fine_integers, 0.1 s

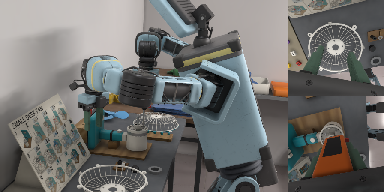R 321 -94 255, 0 -1 -100, -100 0 0, 42. L 433 292 232, 0 0 -100, -43 -90 0, 48. Base. Camera -2 1669 734, 18 -95 -26, -98 -19 5
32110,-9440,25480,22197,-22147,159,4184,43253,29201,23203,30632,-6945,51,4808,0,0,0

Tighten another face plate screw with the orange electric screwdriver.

32127,-9536,24738,22167,-22142,168,2546,43325,29184,23178,30632,-6946,39,4808,4,0,0
